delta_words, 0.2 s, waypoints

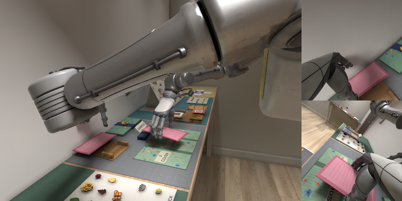R 51 361 786, -1 100 0, -60 -1 -80, 91, tips 10 -3 133, 25 103 135, 6 106 135, -11 102 131. L -244 290 760, 1 100 0, 89 -1 -46, 99, tips 9 8 133, 24 -105 137, 7 -110 135, -11 -111 131. Camera 426, -1 27 96, 100 4 0

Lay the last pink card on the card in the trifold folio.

R right 23 down 7 away 6 ccw 9 close 1t500501500i500500500m500500500r500500500 L left 3 down 42 away 22 cw 1 open 1t500500500i500496499m500500500r500500500
